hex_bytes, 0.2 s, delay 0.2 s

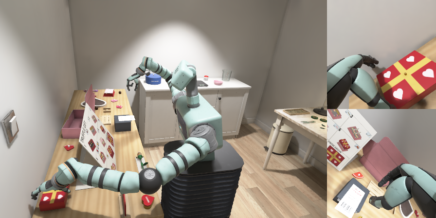R -180 464 1316, 0 100 1, -98 0 -19, 16, tips 13 20 104, 13 59 105, 5 37 62. L -411 698 629, -7 95 29, 97 -1 25, 81, tips 13 21 98, 18 -100 98, 3 -101 99. Base. Camera 1565, 3 41 91, 100 -7 0

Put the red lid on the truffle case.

800800800800800800CCB800800800800800800800800800800800800800800800000800800800800800800800800800800800800
